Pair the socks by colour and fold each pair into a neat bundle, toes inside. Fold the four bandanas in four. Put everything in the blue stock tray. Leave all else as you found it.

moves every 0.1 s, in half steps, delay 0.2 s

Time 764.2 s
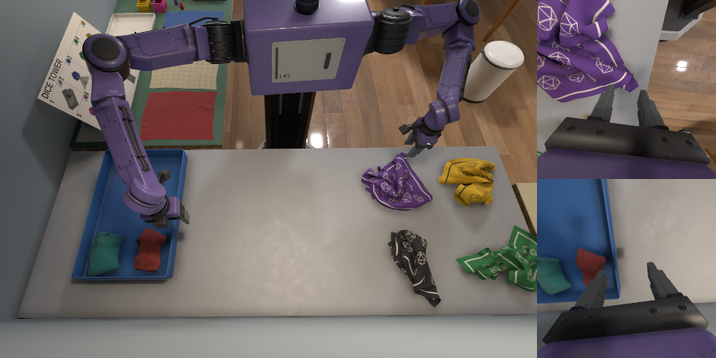C565 R429710311500600500599500512070e405626386 L629731385498600500506501600042e652657464

hold
hold
hold
L501506502497500499497
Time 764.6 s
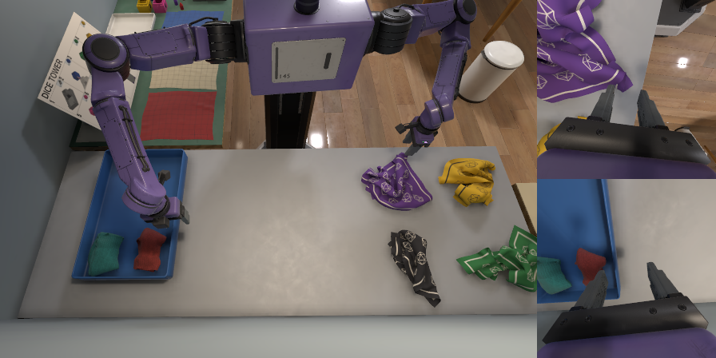C565 R429710311500600500599500512070e405626386 L629733387500600499505501600042e651657465

L502514503493500500500
L503524508490500500500
L504532509487500502500
L504538509488500501500
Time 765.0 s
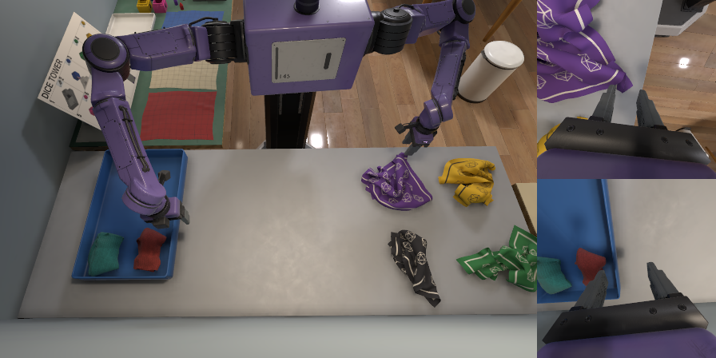C565 R429710311500600500599500512070e405626386 L630735387500600497505503600039e650658467

L503542505
L502544503494500499500
L500542500
L502532499
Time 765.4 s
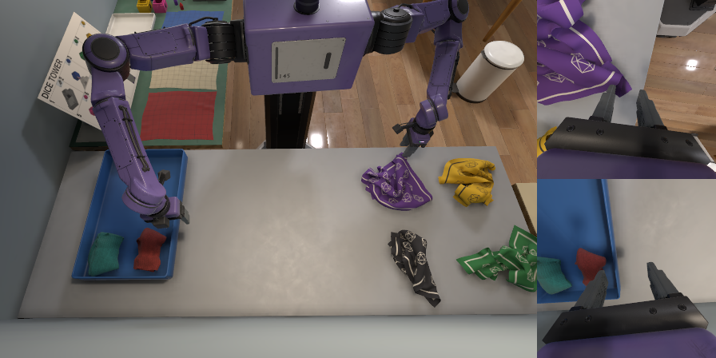C565 R429710311500600500599500512070e405626386 L630742388499600492505508599039e648659470

L499522498
L501514497
L500512500
hold
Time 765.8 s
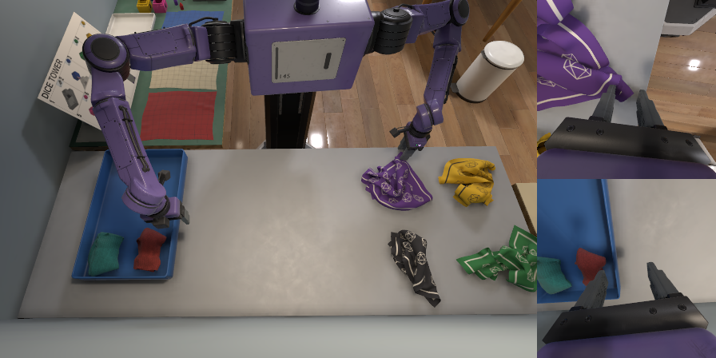C565 R429710311500600500599500512070e405626386 L630746388500600491505509599039e649660469

hold
hold
hold
L501506497500500500493
L501504494500500500487
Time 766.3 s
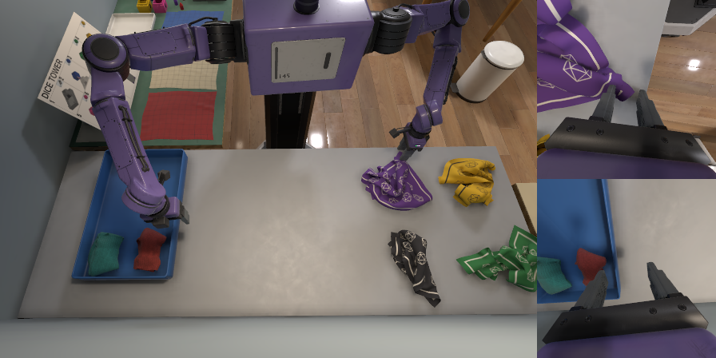C565 R429710311501600500599499512070e405626386 L630747388500600491506509599039e649660468

L499504488
L499504488498500501493
L499504488
L502502492500500500494
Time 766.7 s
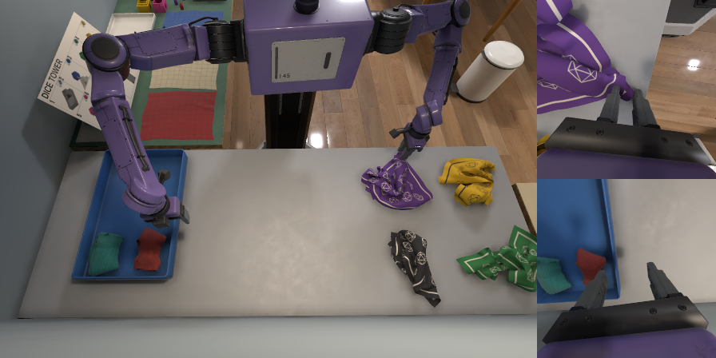C565 R429710311500600500599500512070e405626386 L630747387500600491506509599018e650660467

L502502492
L502504492502498499495
L502504492
L500504493500500500495
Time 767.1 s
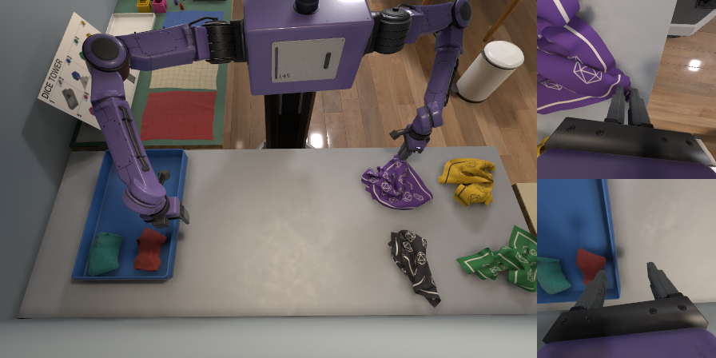C565 R429710311500600500599500512070e405626386 L630747386499600491506509599006e650660466

L500502493
L499502491
L500502493
hold
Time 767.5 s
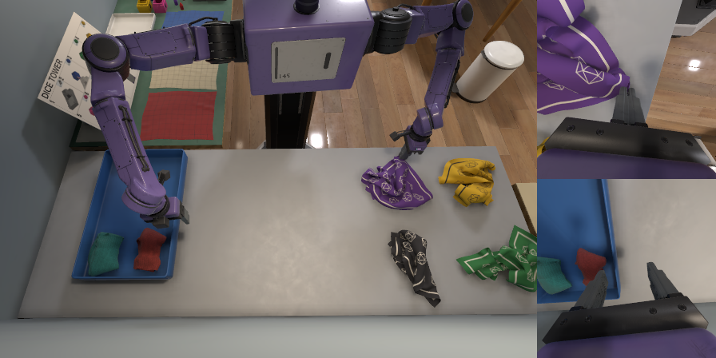C565 R429710311500600500599500512070e405626386 L630747385499600491506509599002e651660465

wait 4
L502500499
L501494497
L499488496503500501500
L500476493
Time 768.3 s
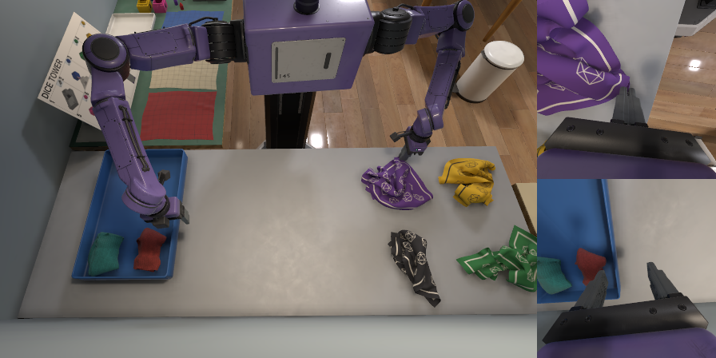C565 R429710311500600500599500512070e405626386 L630747384499600491506509599002e651660464

L499464491504500499500
L499452488504500499500
L499446488507500500500
L499448488507500500500
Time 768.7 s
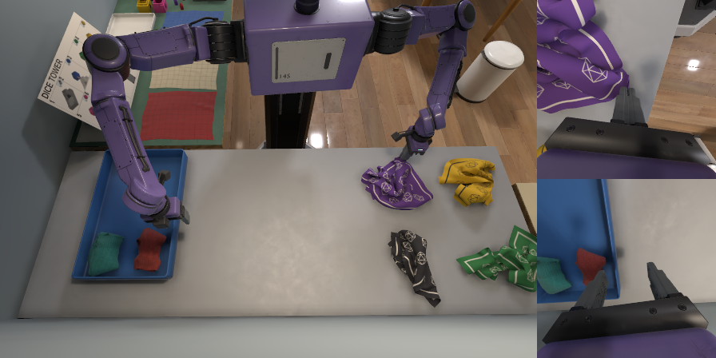C565 R429710311500600500599500512070e405626386 L630742383499600492506508600002e652659463

L499456488
L500472493
hold
hold
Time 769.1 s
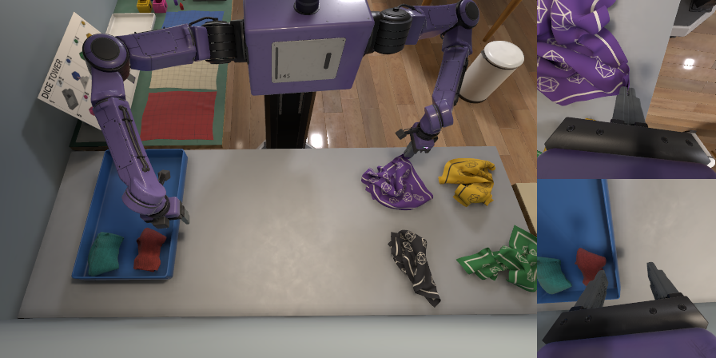C565 R429710311500600500599500512070e405626386 L630734381500600495506505600002e653658461

hold
hold
L498488487503500501500
L493474473
L489454452504500499500
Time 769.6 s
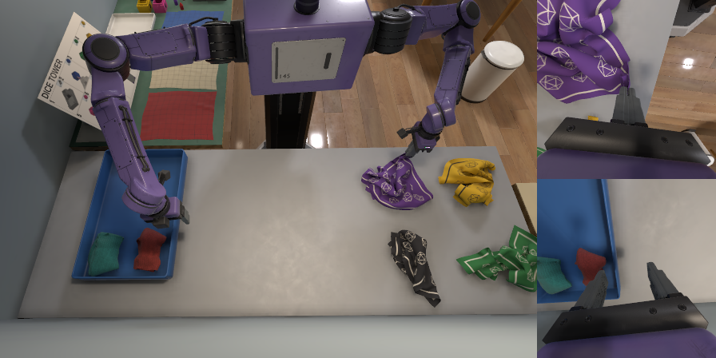C565 R429710311500600500599500512070e405626386 L630733381500600496506504600002e653658461

L483438437
L479424427504500499500
L475414422
L473408426503500501500
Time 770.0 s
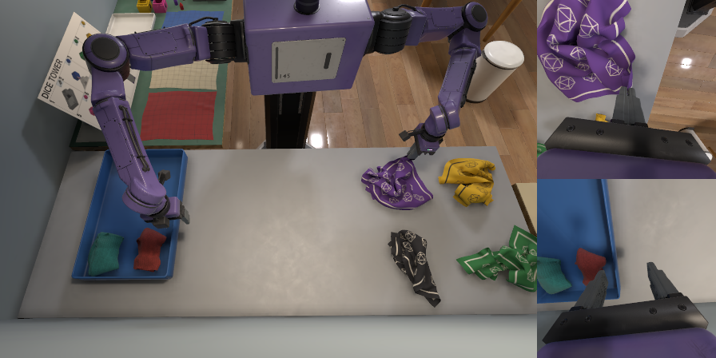C565 R429710311500600500599500512070e405626386 L628726373500600498506502600002e658655450

L469406431
L468402440
L466400448
L465396453501500502500
